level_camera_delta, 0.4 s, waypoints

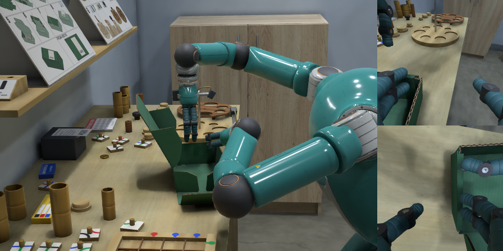R -13 540 1715, 1 100 -2, 9 -2 -100, 52, tips 0 -32 145, 12 36 149, -12 37 149. L 101 561 1680, -16 42 90, 99 2 16, 91, tips 0 56 146, 12 -53 146, -12 -52 147. Base. Camera 635, -1 29 96, 100 3 0

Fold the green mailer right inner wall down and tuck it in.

R500495499501500501496t500500500i500497498m500495498 L502480491498500498502t500500499i500499500m500497500 B500500500
